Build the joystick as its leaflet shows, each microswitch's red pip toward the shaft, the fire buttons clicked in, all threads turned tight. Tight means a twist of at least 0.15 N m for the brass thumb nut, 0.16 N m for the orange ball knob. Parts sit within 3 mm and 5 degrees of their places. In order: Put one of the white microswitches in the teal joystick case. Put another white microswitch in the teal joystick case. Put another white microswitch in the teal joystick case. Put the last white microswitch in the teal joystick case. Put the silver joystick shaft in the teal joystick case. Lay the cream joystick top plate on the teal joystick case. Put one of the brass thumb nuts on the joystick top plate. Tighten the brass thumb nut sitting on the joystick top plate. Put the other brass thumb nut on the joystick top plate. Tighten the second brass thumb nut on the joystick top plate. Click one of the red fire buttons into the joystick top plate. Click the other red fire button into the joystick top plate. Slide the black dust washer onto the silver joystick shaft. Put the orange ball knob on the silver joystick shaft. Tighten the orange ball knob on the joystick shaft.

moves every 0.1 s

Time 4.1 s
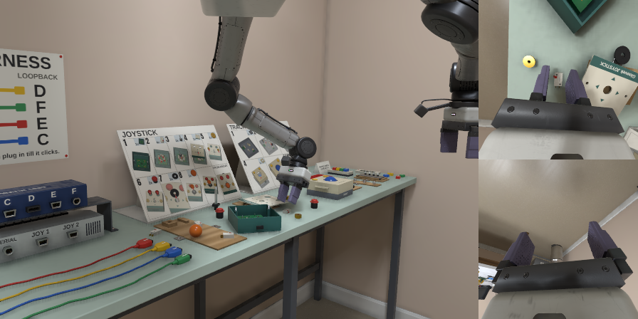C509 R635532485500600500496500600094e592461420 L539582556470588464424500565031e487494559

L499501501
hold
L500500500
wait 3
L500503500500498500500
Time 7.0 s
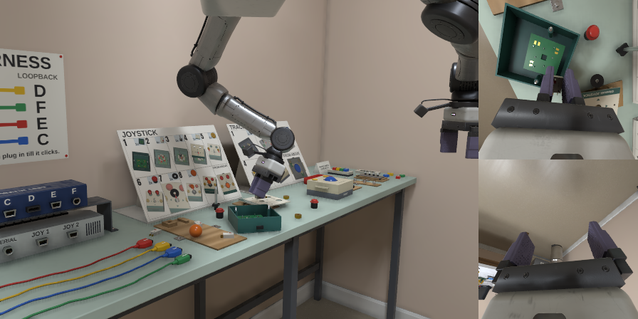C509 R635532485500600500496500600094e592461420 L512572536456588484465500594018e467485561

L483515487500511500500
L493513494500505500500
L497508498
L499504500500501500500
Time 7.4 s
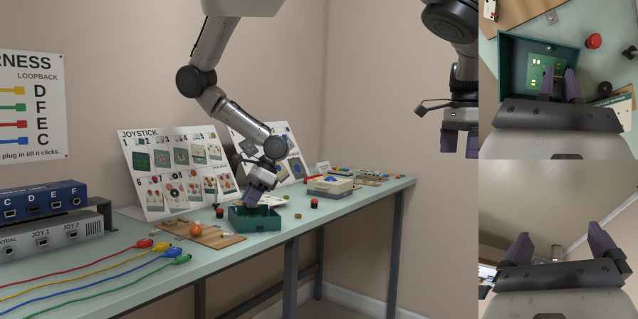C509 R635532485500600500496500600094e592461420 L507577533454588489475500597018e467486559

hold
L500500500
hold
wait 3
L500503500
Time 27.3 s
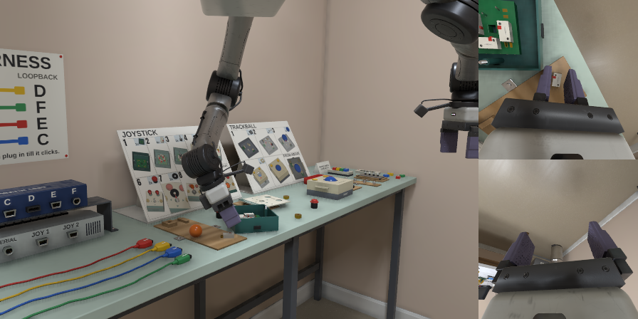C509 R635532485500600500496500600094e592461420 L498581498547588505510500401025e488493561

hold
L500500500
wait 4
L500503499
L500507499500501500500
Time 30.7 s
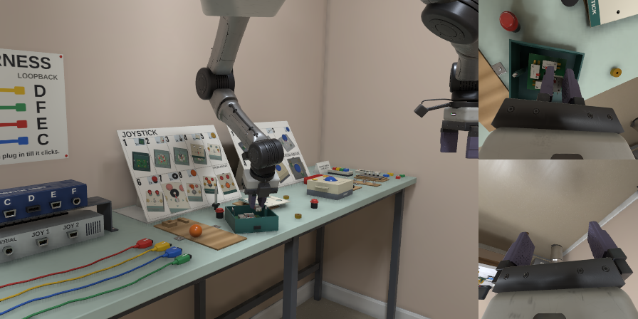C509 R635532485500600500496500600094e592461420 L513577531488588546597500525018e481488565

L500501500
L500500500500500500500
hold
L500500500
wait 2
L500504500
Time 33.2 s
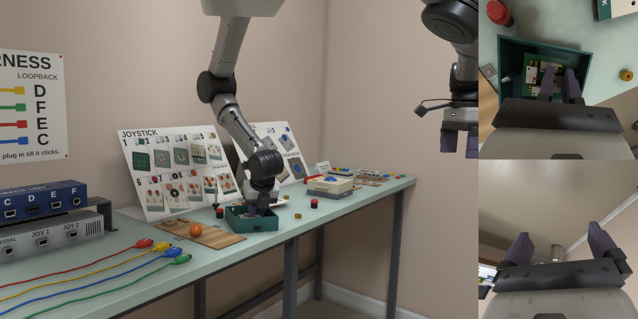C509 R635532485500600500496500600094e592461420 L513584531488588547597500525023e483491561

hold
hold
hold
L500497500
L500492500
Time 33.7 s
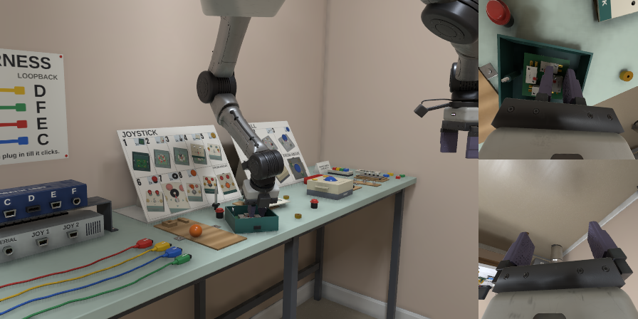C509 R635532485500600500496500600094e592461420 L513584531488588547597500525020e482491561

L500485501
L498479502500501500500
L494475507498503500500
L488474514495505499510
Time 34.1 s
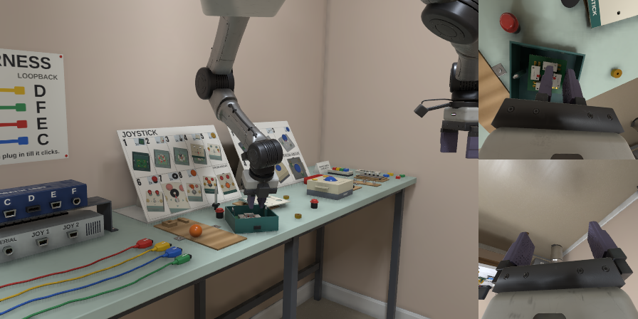C509 R635532484500600500496500600094e592461420 L512576532489588546597500523020e480487566

L478476526490508498500
L469480535486512498500
L463485543483514498500
L461490544481515499500
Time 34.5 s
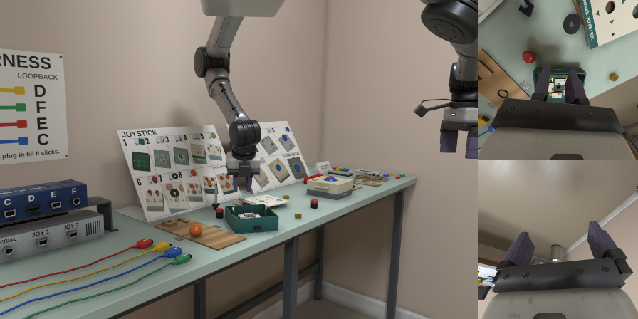C509 R635532485500600500496500600094e592461420 L501567545498595530600500508031e477467586

L460495543481515500500
L461500540482515501500
L468506533486512501500
L477509524490508501500
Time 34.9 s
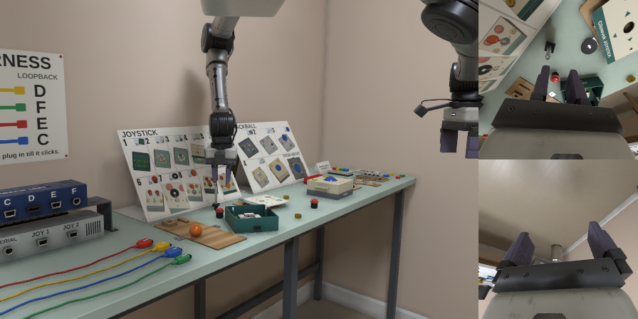C509 R635532485500600500496500600094e592461420 L486567562501600506599500487030e481449598

L487509513494505501500
L494507506497502501500
L498504502
L500502500499500500500
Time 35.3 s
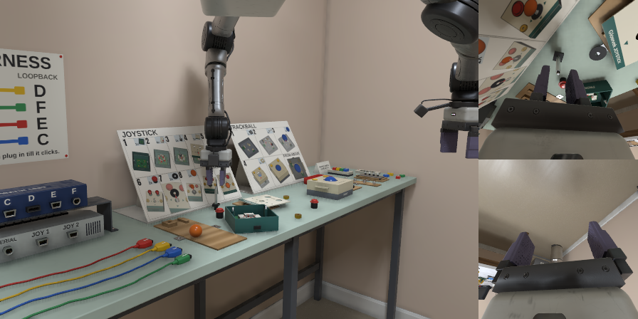C509 R635532485500600500496500600094e592461420 L482570566500600501599500483030e481449598

hold
hold
hold
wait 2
L500503500500502500500
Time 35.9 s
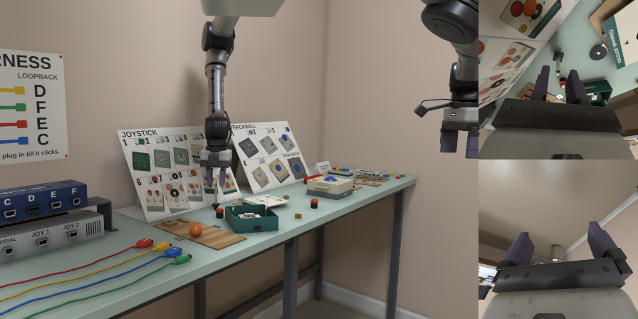C509 R635532485500600500496500600094e592461420 L482570566500600500599500483030e481449598

L500508500500503500500
L500514499500504500500
L499518499501505500500
L500519499
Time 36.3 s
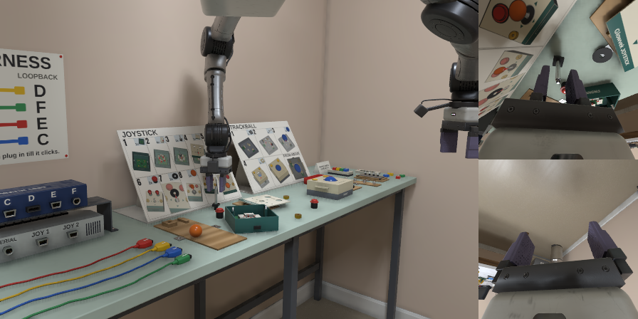C509 R635532485500600500496500600094e592461420 L482576566500600501597500477030e481453596

L499518499500502500476
L500513500
L500508501
L501504500
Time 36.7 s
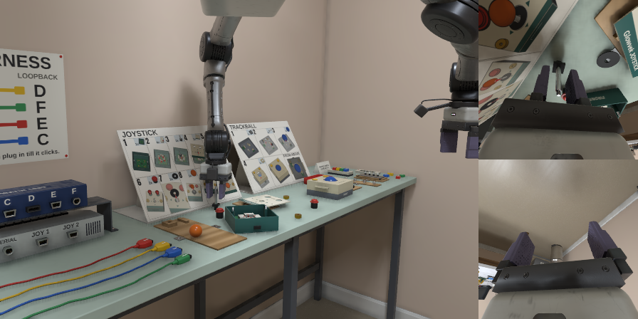C509 R635532485500600500496500600094e592461420 L482581566500600500597500476030e480458593

hold
hold
hold
hold
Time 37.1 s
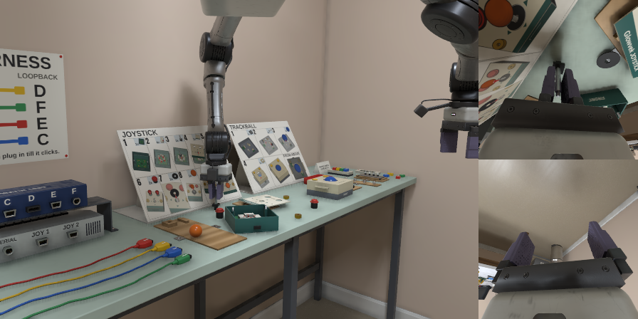C509 R635532485500600500496500600094e592461420 L482581565500600500597500476010e480458593

hold
hold
L500496500
L501490498500499500497
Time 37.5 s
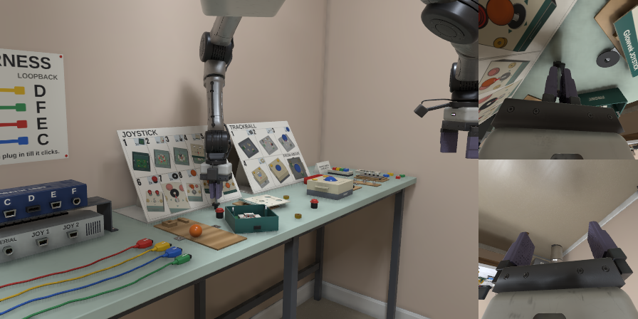C509 R635532484500600500496500600094e592461420 L482580565500600500597500476009e480458593

L505482493500497500500
L512476484500494500500
L521473471500490500500
L529475460500486500500
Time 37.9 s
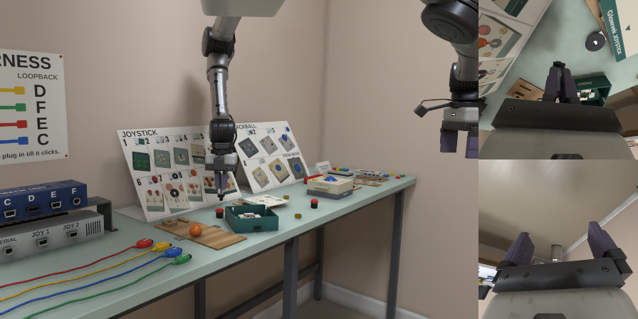C509 R635532485500600500496500600094e592461420 L488570557500600500599500487008e482453596

L534480451500483500500
L536486449500482500500
L536496450500482500500
L533505454500484500500
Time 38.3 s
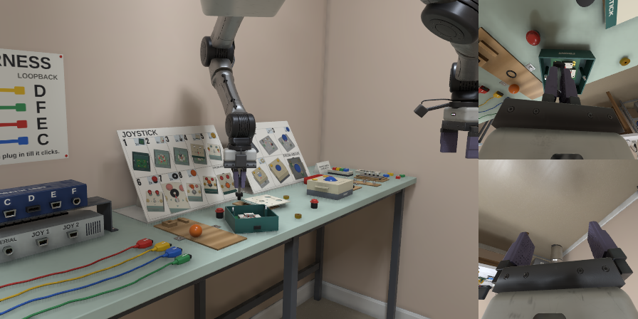C509 R635532485500600500496500600094e592461420 L503566536499600501599500512008e481461592

L524513465500488500500
L516517477500492500500
L508515490500496500500
L504509495500498499500
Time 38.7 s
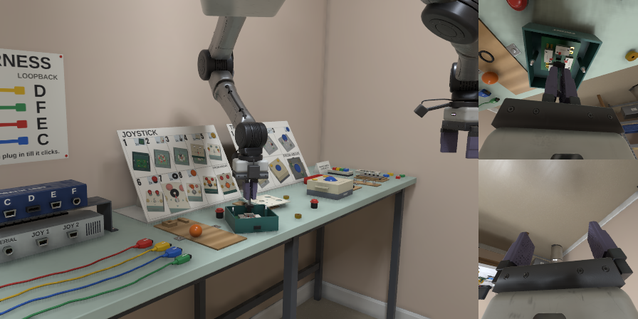C509 R635532484500600500496500600094e592461420 L509572528499600501598501522008e480472583

L501504499
hold
hold
hold
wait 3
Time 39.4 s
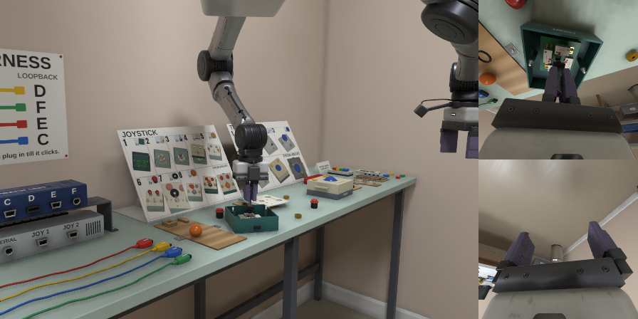C509 R635532485500600500496500600094e592461420 L509573528500600501597500522008e480473582

L500504501499500501500
L500508501
L500511501499501500500
L499512500
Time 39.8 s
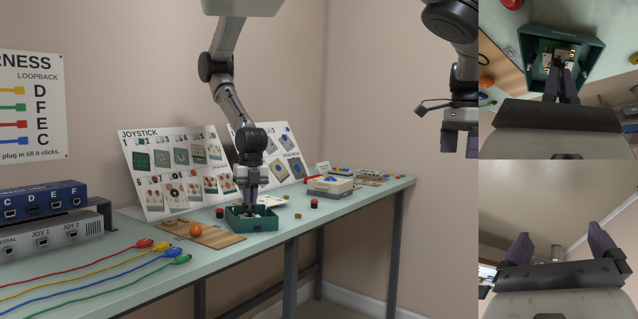C509 R635532485500600500496500600094e592461420 L509576528500600500598501522008e481474581

L499511500
L500509500
L500507501500500501500
L500505501
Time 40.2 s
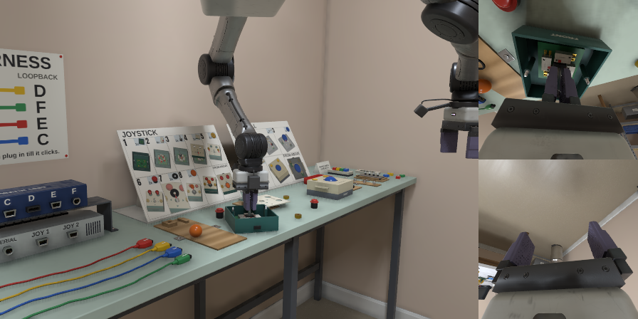C509 R635532484500600500496500600094e592461420 L509580528499600499598501522008e481476580

L499503501
hold
hold
L500500500500500500500
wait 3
L500500500500500500517
hold
hold
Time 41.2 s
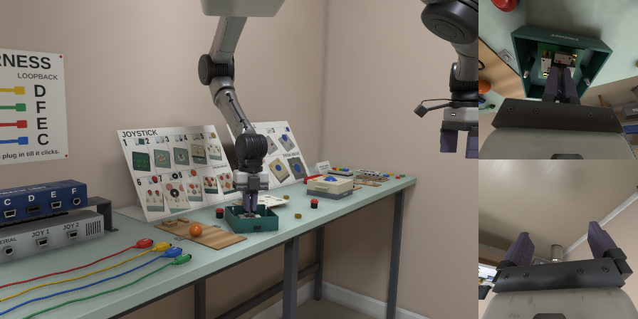C509 R635532485500600500496500600094e592461420 L509580528499600499598501522008e481477579

hold
hold
hold
hold
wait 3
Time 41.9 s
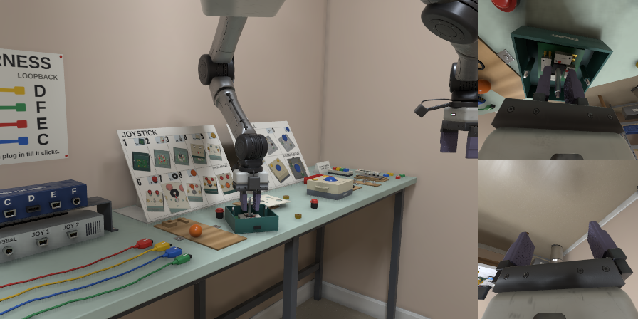C509 R635532485500600500496500600094e592461420 L509580528499600499598501522025e481477579

L500496500
L499491501501500500500
L499483501
L500477501
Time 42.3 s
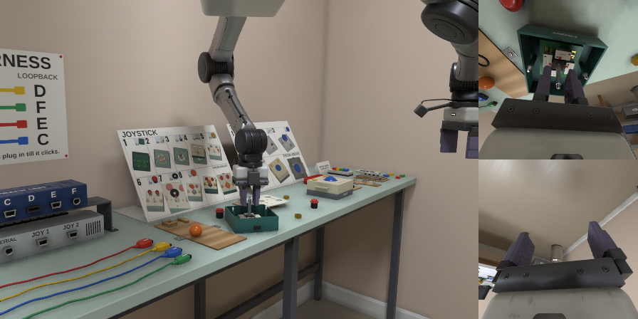C509 R635532485500600500496500600094e592461420 L509575528499600500598501522025e481475581

L502473505501503500500
L504473513504507501520
L510478529509514501500
L517486544514522501500
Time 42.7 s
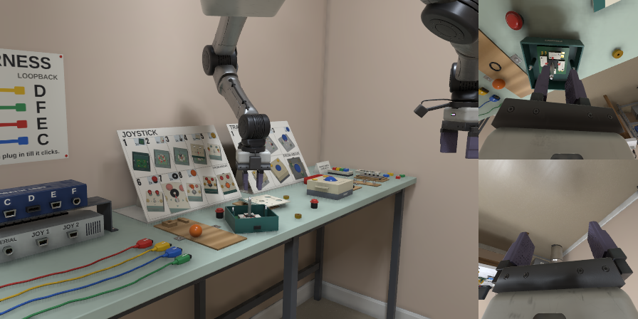C509 R635533484500600500496500600094e592461420 L512565536499600508600500507034e483468588

L522496558518530500500
L525505564520533498500
L527511567520534495500
L527514565519534492500
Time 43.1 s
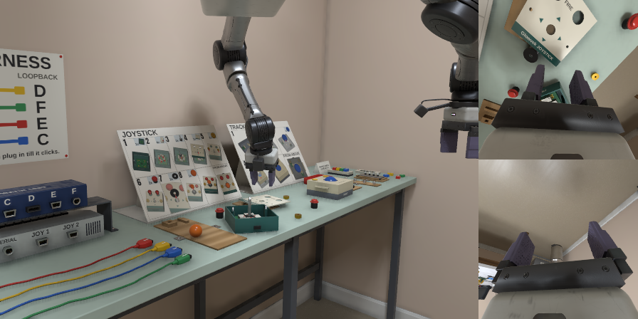C509 R635532485500600500496500600094e592461420 L522567562513593533592500461045e492462594

L527515562518533491500
L525517557516531490500
L521517546512526490500
L515516535508520492500
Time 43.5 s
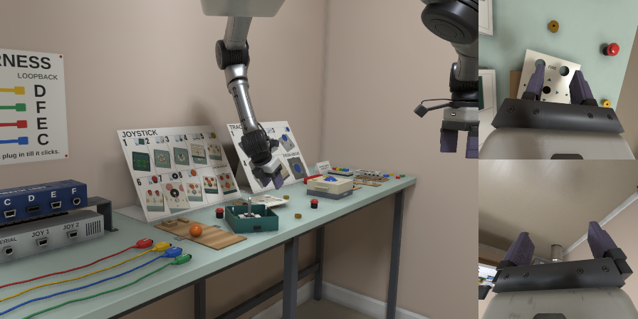C509 R635532485500600500496500600094e592461420 L532574584541582540569501428045e494462595

L509512520505512494500
L505508510502506497500
L501504503
hold
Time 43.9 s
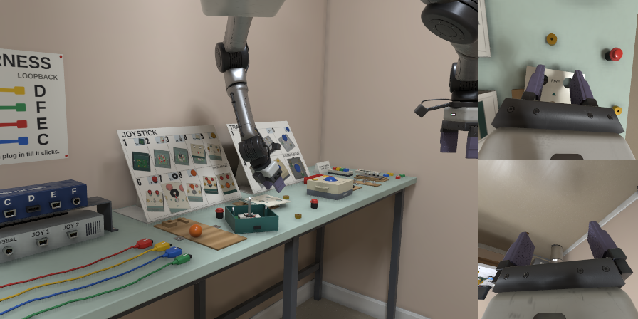C509 R635532485500600500496500600094e592461420 L534577589547579539563501422045e494464593

hold
hold
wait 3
L501503500500500499500
L501506500
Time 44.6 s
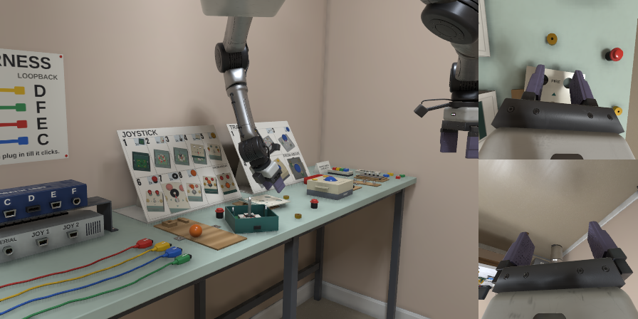C509 R635532485500600500496500600094e592461420 L534578589548579539563500422045e493465593

L501510500
L501513500
L501513500
L500511500500500499480
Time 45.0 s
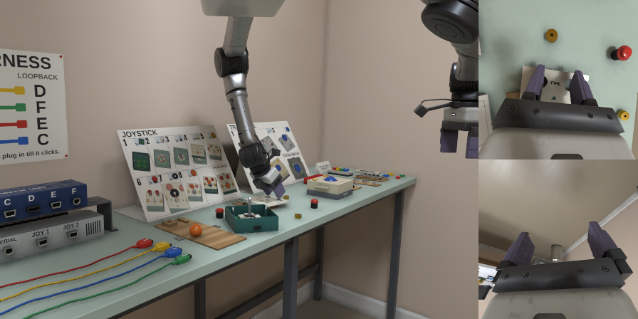C509 R635532485500600500496500600094e592461420 L534583588548579539563500422045e493469590

L500507500
L500505500
hold
hold
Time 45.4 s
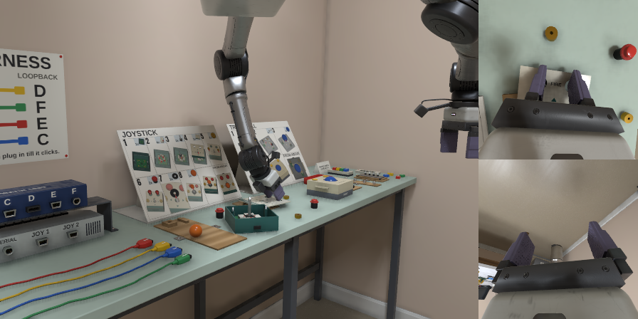C509 R635532485500600500496500600094e592461420 L534585588549578539563500422035e493471588

hold
hold
hold
L499500500500500500493
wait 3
L500496499500497500500
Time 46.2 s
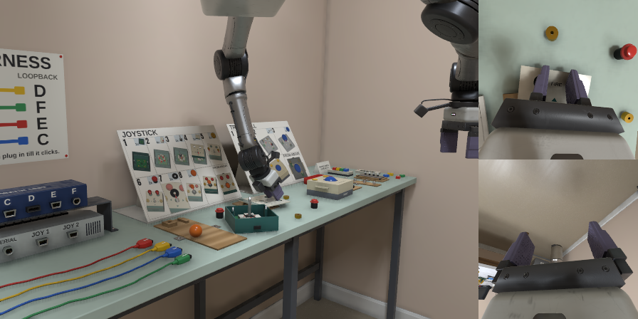C509 R635532485500600500496500600094e592461420 L534585588549578539563500422031e493471588

L498491497500493501500
L496486492500482500500
L493484487500471500500
L489485480500460500500
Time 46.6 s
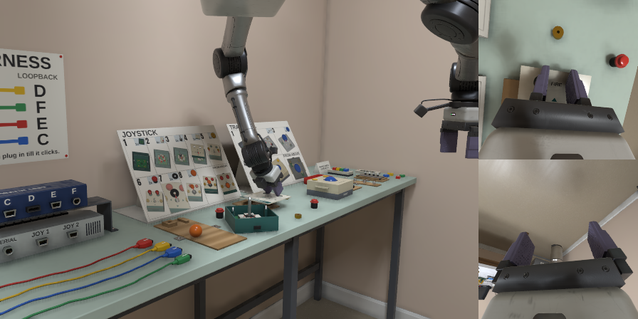C509 R635532485500600500496500600094e592461420 L532579585538578549580499439031e492469589

L487486477500454500500
L486488475500451500500
L486490474500450500500
L486491473500450500500
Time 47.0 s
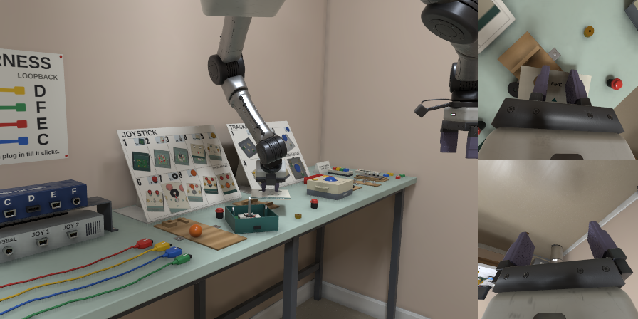C509 R635532485500600500496500600094e592461420 L527574576499578562600499503031e489476583

L486491472500450500500
L486492471500450500500
L487492470500450500500
L487493469500451500500
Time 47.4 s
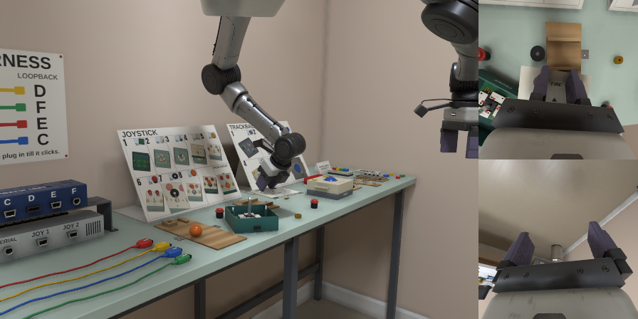C509 R635532485500600500496500600094e592461420 L521571563458579546573499569031e485483574

L488493469500451500500
L489493468500451501500
L490493468500450501500
L491494467500450500500
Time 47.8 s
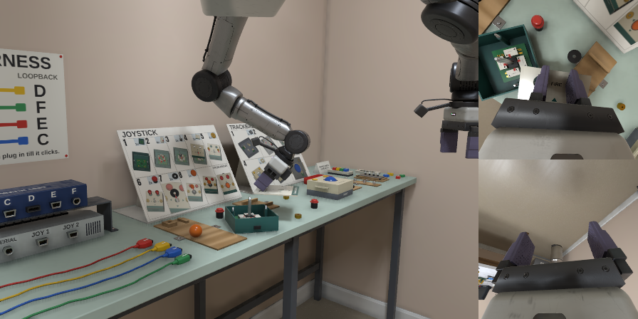C509 R635532485500600500496500600094e592461420 L516568550438578507510499600031e477488563

L492494468500451500500
L493494468499451500500
L495494468499451500500
L495495468500451500500
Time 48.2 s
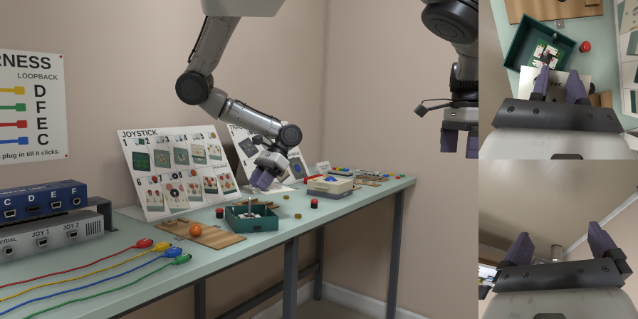C509 R635532485500600500496500600094e592461420 L513565537449578464442500582031e465490547

L496496469500451500500
L497497470500451500500
L497497471500451500500
L498498473500454500500
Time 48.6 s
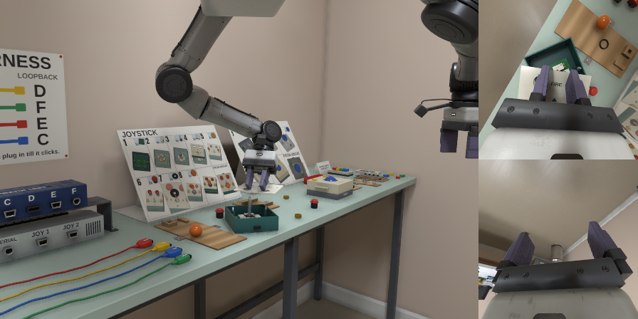C509 R635532485500600500496500600094e592461420 L512563524484578439403499524031e453488524

L498500477500459499500
L499502484500470499500
L499502491500481500500
L500501497500491500500
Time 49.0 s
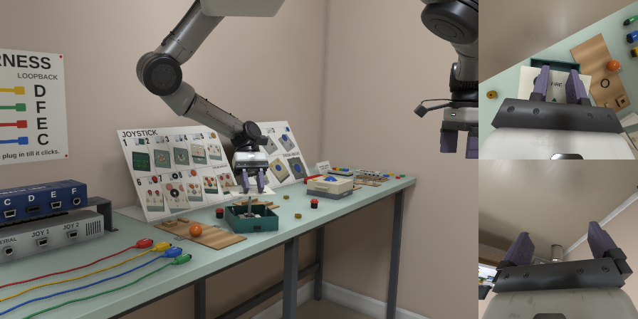C509 R635532484500600500496500600094e592461420 L511564517513578438402500479031e449484506

L500500499
hold
hold
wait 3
L502502495
